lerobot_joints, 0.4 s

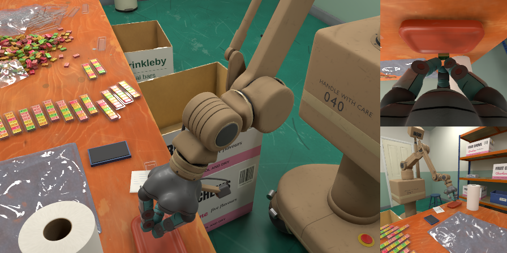R joints -11 65 150 -6 60 -42, 729 110 71, 50 0 -87, 51 81 30, 5, tips 0 -16 119, 11 6 121, -10 6 120. Torso joints 32. Camera 838 504 596, -33 -72 -61, -91 42 -1
{"j1.pos": -10.5, "j2.pos": 65.5, "j3.pos": 149.9, "j4.pos": -5.8, "j5.pos": 60.5, "j6.pos": -42.0, "grip.pos": 4, "thumb_x.pos": 0.0, "thumb_y.pos": -15.6, "thumb_z.pos": 119.3, "index_x.pos": 10.9, "index_y.pos": 6.3, "index_z.pos": 120.7, "middle_x.pos": -9.6, "middle_y.pos": 5.5, "middle_z.pos": 120.0, "t1.pos": 31.7}

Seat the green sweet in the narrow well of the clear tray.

{"j1.pos": -7.9, "j2.pos": 63.8, "j3.pos": 151.8, "j4.pos": -4.6, "j5.pos": 60.3, "j6.pos": -44.4, "grip.pos": 2, "thumb_x.pos": 0.0, "thumb_y.pos": -13.8, "thumb_z.pos": 118.3, "index_x.pos": 9.4, "index_y.pos": 5.3, "index_z.pos": 120.2, "middle_x.pos": -9.2, "middle_y.pos": 5.7, "middle_z.pos": 119.9, "t1.pos": 31.7}
